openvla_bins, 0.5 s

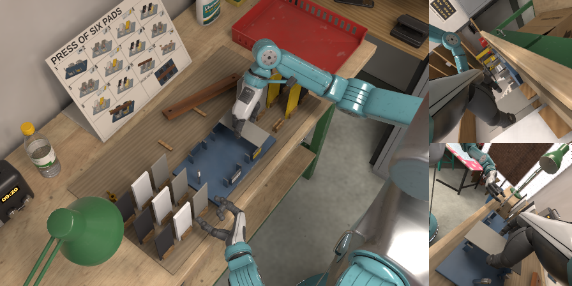R 86 -43 1346, 2 57 82, -61 65 -44, 33, tips 15 13 125, 15 79 126, 6 44 68. L -12 173 1239, -78 -43 46, -62 66 -43, 39, tips 15 -10 124, 15 -84 126, 6 -43 74. Base. Camera 2107, 0 -55 -83

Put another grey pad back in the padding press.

111 138 144 114 141 121 49 130 128 127 128 128 128 128 128 128 128 128 128 128 128 128 103 128 128 128 128 128 128 128 128 128 128 128 128
